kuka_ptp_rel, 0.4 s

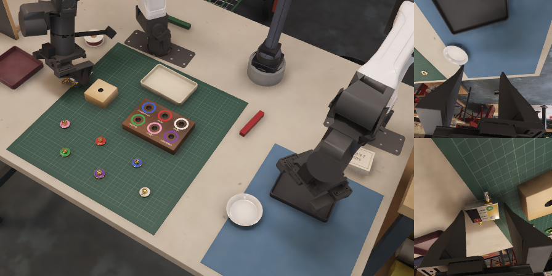R joints -34 -4 133 38 82 -14, 271 -425 14, 27 -1 -96, 30 95 8, 69. L joints 8 6 95 63 81 -20, 383 246 132, 26 -19 -95, 49 87 -4, 64. Camera 930 248 963, -55 -24 -80, -46 89 5

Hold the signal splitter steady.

R: PTP_REL {A1 -0.17, A2 -0.35, A3 0.39, A4 -0.84, A5 -0.33, A6 -0.48}
R: GRIP(63.0)
